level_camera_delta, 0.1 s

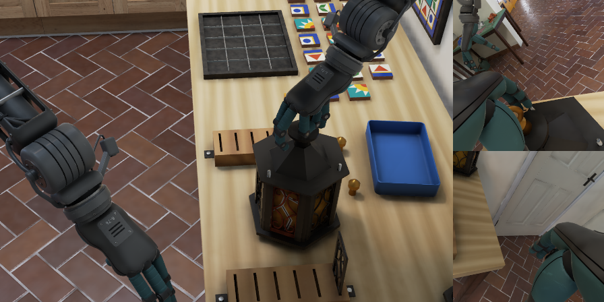R -125 747 511, 1 100 0, 77 -1 -63, 96, tips 15 -12 123, 21 106 124, 4 106 125, -13 107 122. L 137 720 807, 1 100 -1, 83 0 56, 74, tips 15 -3 124, 23 -91 125, 6 -93 125, -10 -40 66. Base. Camera 1752, 0 69 72, 100 0 0

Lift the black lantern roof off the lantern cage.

L500500500500500500489t500493500i500506500m500505500r500500500 B500500500
